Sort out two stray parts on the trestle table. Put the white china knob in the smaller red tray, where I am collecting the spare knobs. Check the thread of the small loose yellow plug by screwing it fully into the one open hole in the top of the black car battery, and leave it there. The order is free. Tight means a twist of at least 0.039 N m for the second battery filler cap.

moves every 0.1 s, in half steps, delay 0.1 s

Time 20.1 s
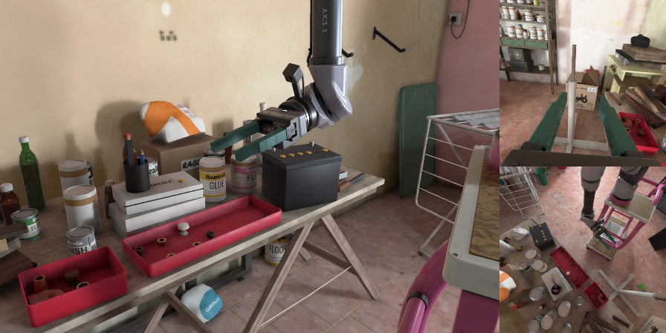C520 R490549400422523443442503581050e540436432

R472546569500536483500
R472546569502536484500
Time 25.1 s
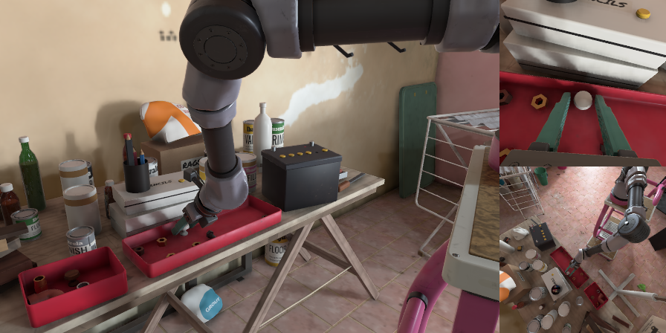C520 R458623474450570551571499570040e495499386

hold
R501496499500500500494
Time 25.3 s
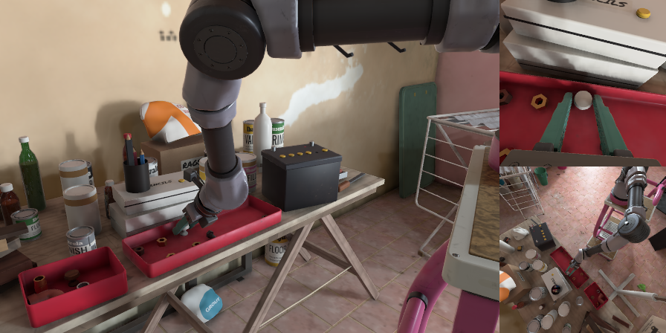C520 R458623474450570551571499570034e495499386

hold
R501496499500500500494
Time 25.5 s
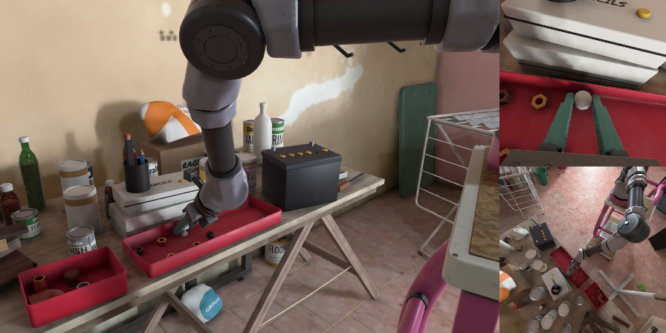C520 R458623474450570551571499570028e495499386

hold
R501494499500500500494
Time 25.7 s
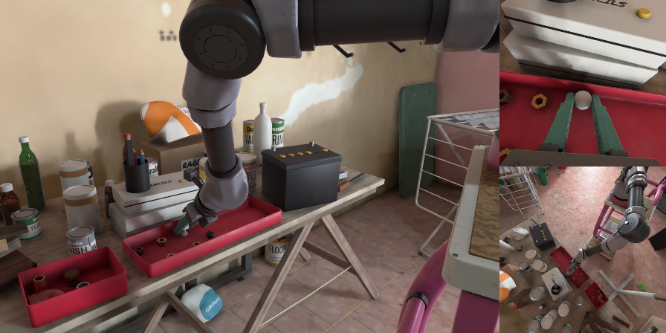C520 R458623474450570551571499570027e495499386

R509484492
R516472482
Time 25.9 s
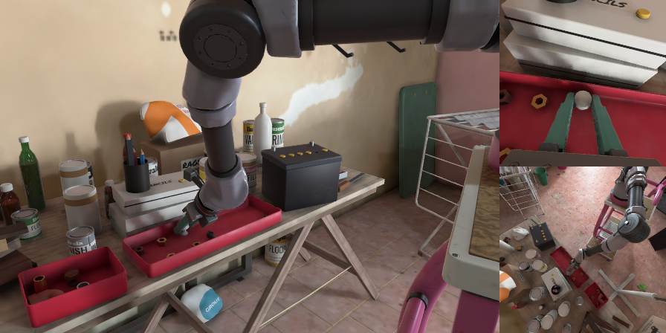C520 R459622474450570551571499570027e495497385

R525454474
R528442465e494450459
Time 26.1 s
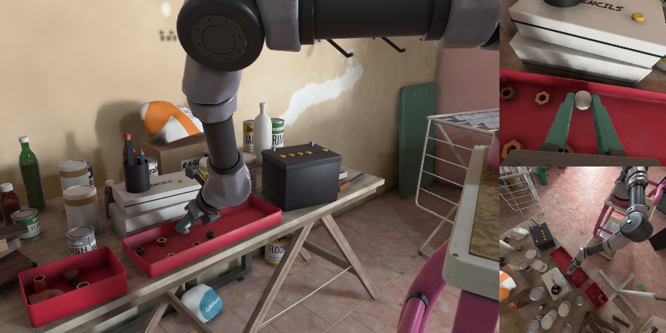C520 R461618471450570551571499570027e494494383

R520434448500502500500e492456422
R502434432500504500500e491470384
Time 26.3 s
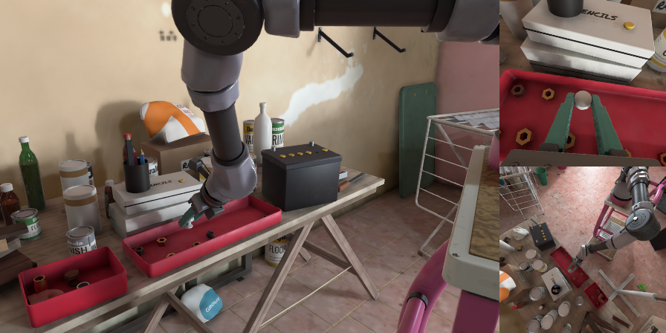C520 R463612467450571551571500570027e493489376

R466446424500506500500e495492367
R438466424500508500500e501514371
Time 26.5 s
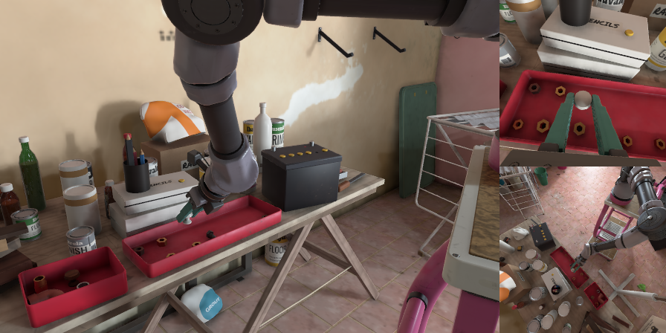C520 R461606459451571551573500569027e493487363

R420480425500508500500e507524383
R417484425500508500500e512524397
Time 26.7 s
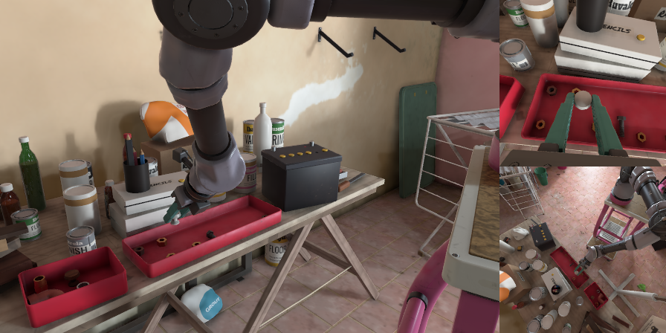C520 R450604450453571553575500566027e494489351

R418484426500508500500e515520414
R418486426501508501500e514514431
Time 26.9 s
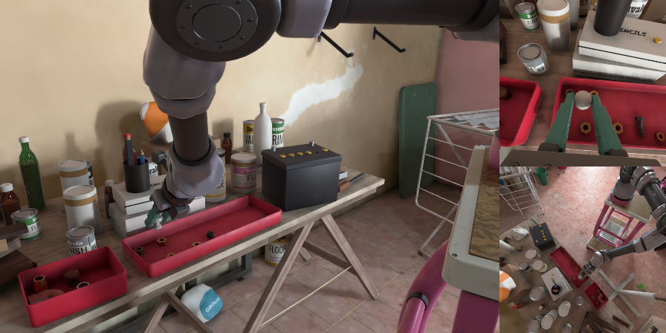C520 R444603444455571554576500565027e495491342

R420486427501506501500e512506449
R424486432500506500500e509496466
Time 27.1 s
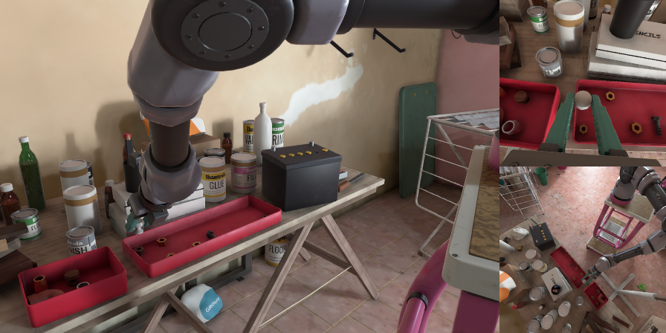C520 R436602436456571555578500563027e496492336

R435486441500506500500e506490483
R445488451e502486496
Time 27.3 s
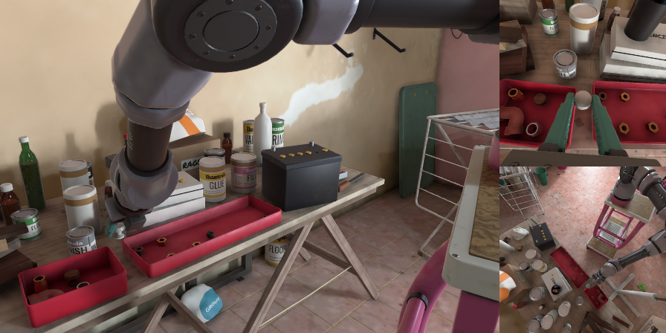C520 R428601430457571556579499561027e497491334

R458490462500504500500e500486503
R472494474
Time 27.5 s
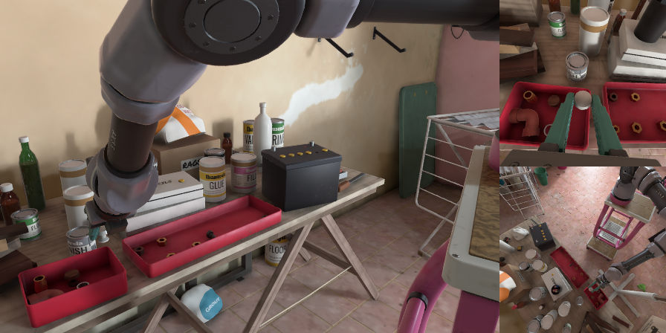C520 R423600425458571557580499560027e497489334

R485494487
R496496496499500501500
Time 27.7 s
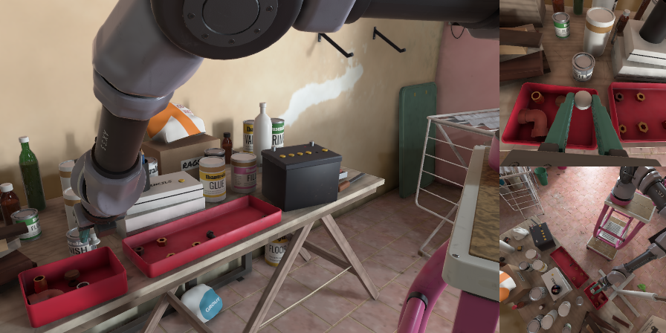C520 R422600424458571557580499560027e497488335

hold
R503496500
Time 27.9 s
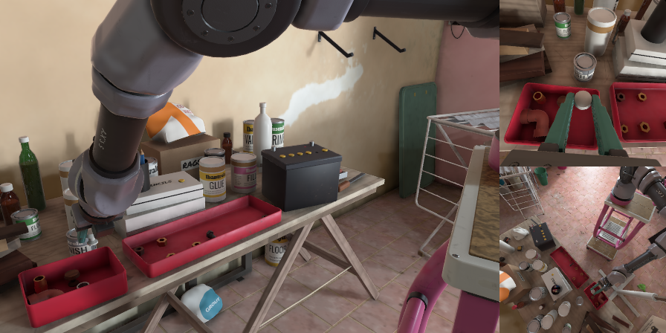C520 R421599424458571557580500560027e497488335

R503500500500502500490
R503512503500504500500
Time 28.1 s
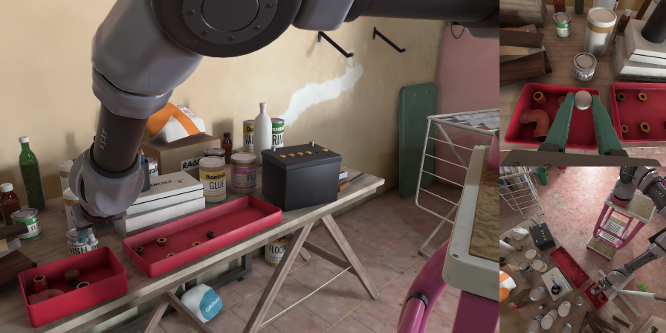C520 R422600424458571557580500559027e497488335

R501526504501508501500
R503540506501510501500
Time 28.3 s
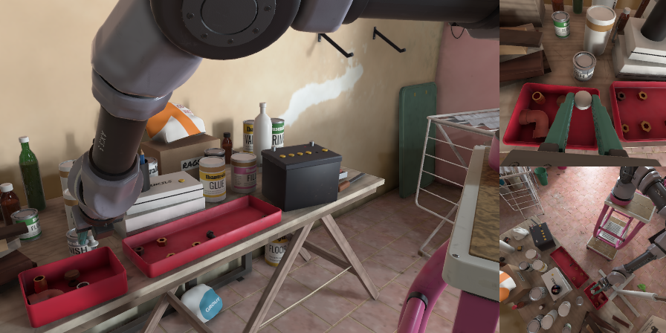C520 R422602425460571558582500557027e496490336

R501548504500512500500
R503548506500510500500
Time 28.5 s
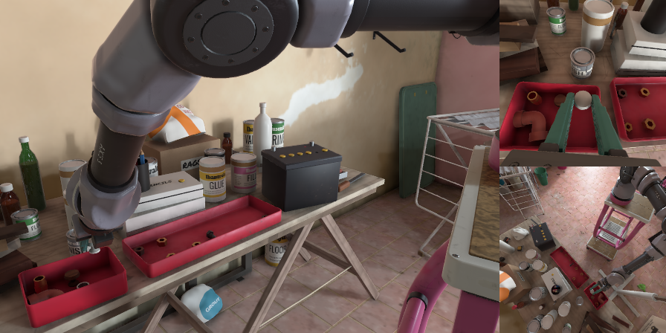C520 R421609425463571560585500553027e496494338

R501544504500508500500
R501540501e498536516
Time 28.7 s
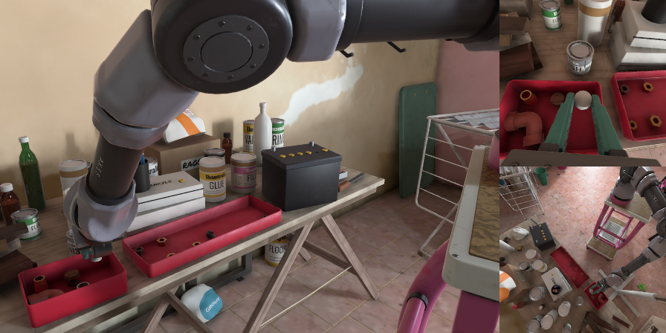C520 R421614426464571561586500551027e495498340

R501538501e498534513
R503536500e501534507
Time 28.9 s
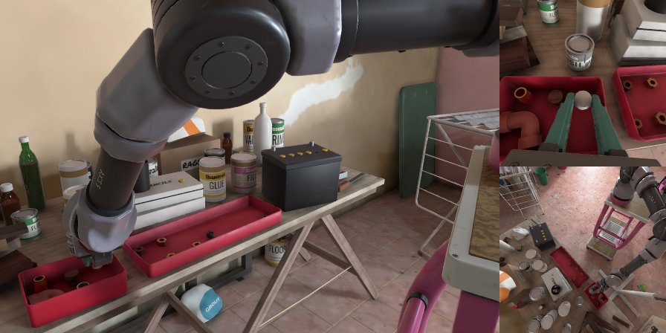C520 R421617426464571561586500551027e495502342

R503532500e501532504
R500522497e501524504
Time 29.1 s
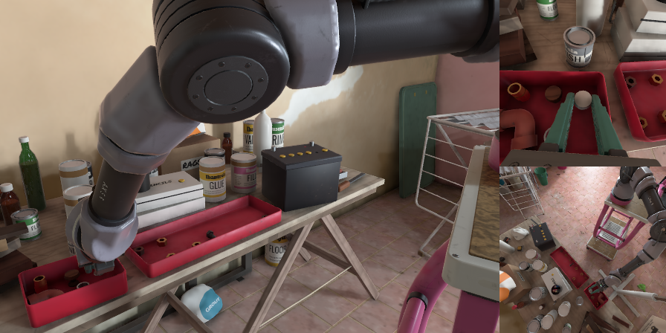C520 R422620426464571561586500551027e495505342

R501516499499500501510e501516504
R500506497499500501506e501508501
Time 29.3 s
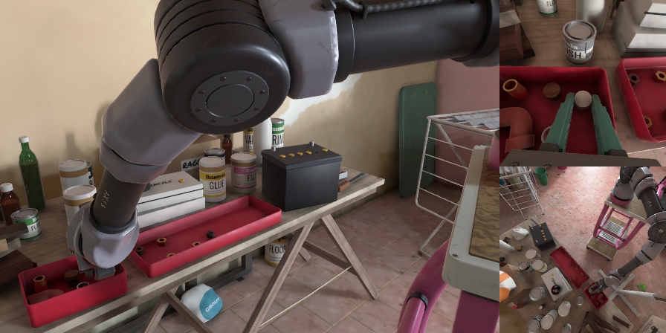C520 R422623426464571561586500551027e495507343

Re500504500
hold
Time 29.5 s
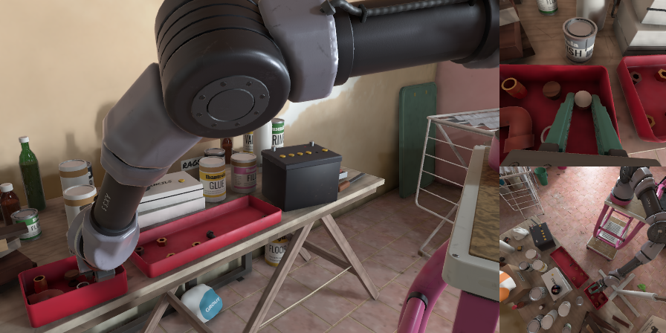C520 R421623426464571561586500551036e495507343

R501496501
hold
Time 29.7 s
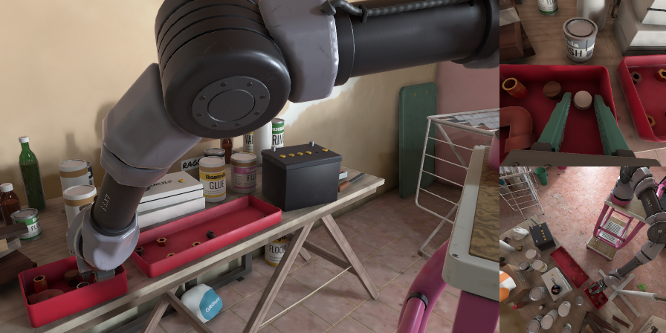C520 R421623426464571561586500551033e495507343

hold
hold
R506484494
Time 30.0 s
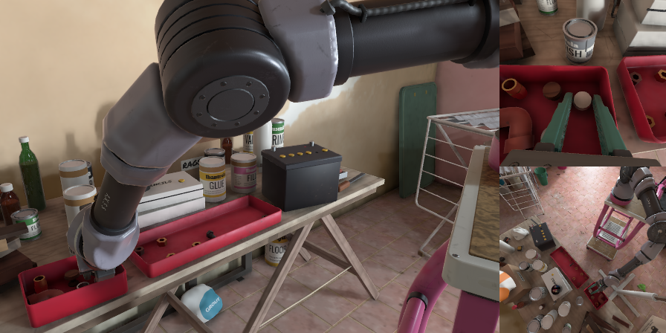C520 R421623426464571561586500551033e495507343

R507470490
R507454485
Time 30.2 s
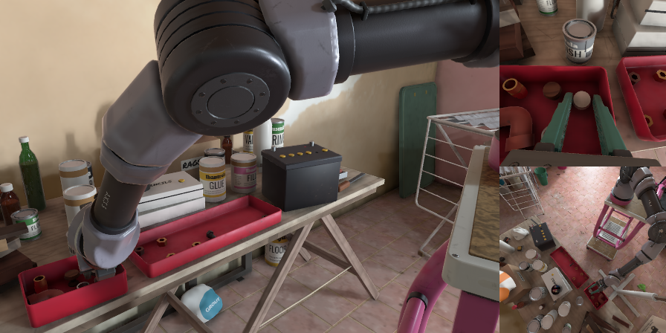C520 R422620425464571560586500551033e495505341

R510446487
R510434485497500497500
